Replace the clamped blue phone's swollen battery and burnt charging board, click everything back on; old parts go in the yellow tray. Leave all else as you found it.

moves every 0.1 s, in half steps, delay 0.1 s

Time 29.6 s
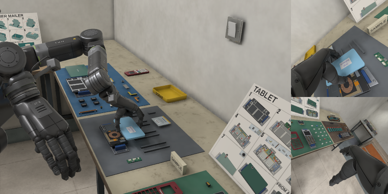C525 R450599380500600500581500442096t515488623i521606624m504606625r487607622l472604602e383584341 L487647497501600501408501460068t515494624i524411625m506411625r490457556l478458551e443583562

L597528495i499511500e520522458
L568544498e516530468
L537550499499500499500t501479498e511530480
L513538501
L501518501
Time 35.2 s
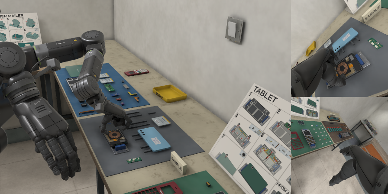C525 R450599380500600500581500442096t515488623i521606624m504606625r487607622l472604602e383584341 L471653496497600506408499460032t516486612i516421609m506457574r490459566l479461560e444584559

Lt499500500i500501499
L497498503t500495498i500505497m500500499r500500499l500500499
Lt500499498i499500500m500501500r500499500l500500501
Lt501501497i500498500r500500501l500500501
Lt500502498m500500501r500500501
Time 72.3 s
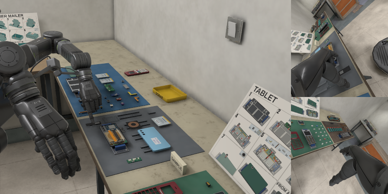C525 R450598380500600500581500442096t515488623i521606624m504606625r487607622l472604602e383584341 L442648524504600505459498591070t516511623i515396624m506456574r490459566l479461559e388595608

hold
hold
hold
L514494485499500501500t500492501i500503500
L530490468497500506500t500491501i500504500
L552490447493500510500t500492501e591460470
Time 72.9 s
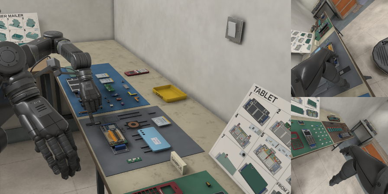C525 R450598380500600500581500442096t515488623i521606624m504606625r487607622l472604602e383584341 L442648523504600504459498591067t515511623i515400626m506456574r490459566l479461559e389594607

L566492433492500514500t500495500i500498499e606456457
L572492425491500516500e611458445
L571492424491500516500i500496498
L570490425489502515500t500496501i500495499
L564490431491502513500t500490501i500503500m500500498r500500498l500500499
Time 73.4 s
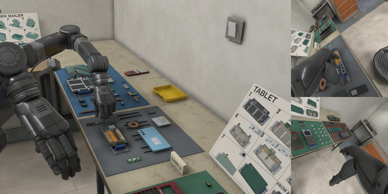C525 R450599380500600500581500442096t515488623i521606624m504606625r487607622l472604602e383584341 L458646506492600498460499591054t515501624i515407627m506456574r490459566l479461559e414585596

L552492444493500510500t500501500i500497498m500500501r499500500l500500501
L537494460m500500501
L518496478i500498498r500500501l500500501
L504498493497500500500
Li500501500
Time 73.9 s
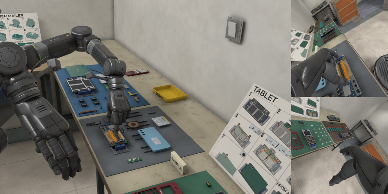C525 R451599380500600500581500442096t515488623i521606624m504606625r487607622l472604602e383584341 L469645494484599494460499592055t515500624i515404625m506456575r490459566l479461560e428584584

hold
hold
hold
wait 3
L496496504
hold
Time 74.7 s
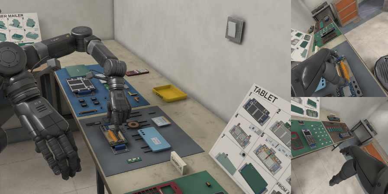C525 R451599380500600500581500442096t515488623i521606624m504606625r487607622l472604602e383584341 L469645494484598493460500592055t515501624i515405625m506456575r490459566l479461560e428585585

hold
hold
L497516500501500499500e503498497
L497534500e507502493
L497538500e506512497
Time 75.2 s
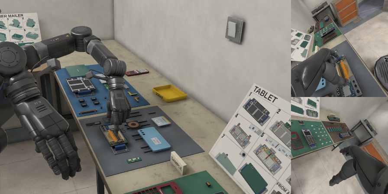C525 R450599380500600500581500442096t515488623i521606624m504606625r487607622l472604602e383584341 L469645494484599493460500592055t515501624i515405625m506456575r490459566l479461560e427585585

L499526501e504514498
L499516501e504506496
L499510501500500500500e501502499
L497506500
hold
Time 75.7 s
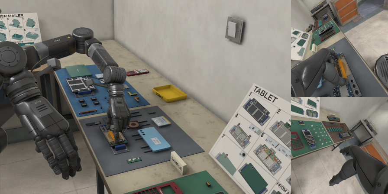C525 R451598380500600500581500442096t515488623i521606624m504606625r487607622l472604602e383583341 L469652494484599493460500592055t515501624i515405625m506456575r490459566l479461560e428586584

hold
L499500501t500497500i500504500
Lt500494500i500506500
Li500506500
Lt500494500i500506500
Lt500495501i500506501
Lt500489501i501512501m500500497r500500498l500500498
Lt500483500i501519500r500500497
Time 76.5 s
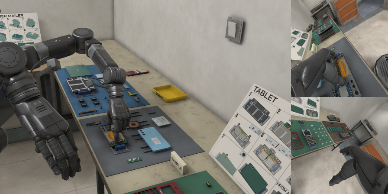C525 R450599380500600500581500442096t515488623i521606624m504606625r487607622l472604602e383584341 L469653494484599493460500592049t516497624i515409625m506456575r490459566l479461560e429587584

Lt500481499i501520499m500500497l501500497
Lm500500497r500500497
L497498503m500500497r500500497l501499497
Lm500500497
L497494503m500500497r500500497l500500498
L499492501m500500497l500500498
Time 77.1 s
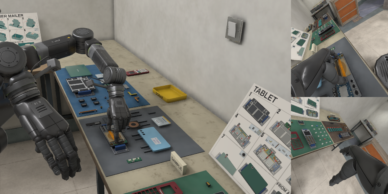C525 R451599380500600500581500442096t515488623i521606624m504606625r487607622l472604602e383584341 L469653494484599493460500592048t515496625i515409625m506456569r490459561l479460555e429587584

L497488500m500500497r500499497l500500498
L497484500
L497484503m500500497r499499498l500499498
L499488501
L500486500
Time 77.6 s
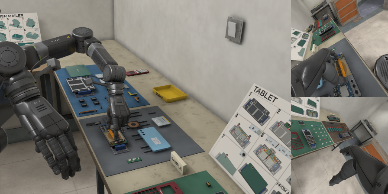C525 R450598380500600500581500442096t515488623i521606624m504606625r487607622l472604602e383584341 L469650494484599493460500592048t515496624i515409625m506456565r490459557l479460553e428586584

L500484500m500499499r500499499l500499499
L497486500
hold
hold
L499498501
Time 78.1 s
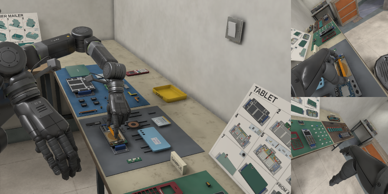C525 R451599380500600500581500442096t515488623i521606624m504606625r487607622l472604602e383584341 L469648494484599493460500592049t515496624i515409625m506455562r490458556l478458551e428585584

hold
L491498497
L477496492
L456494483
L437496474
L431510471e500484497
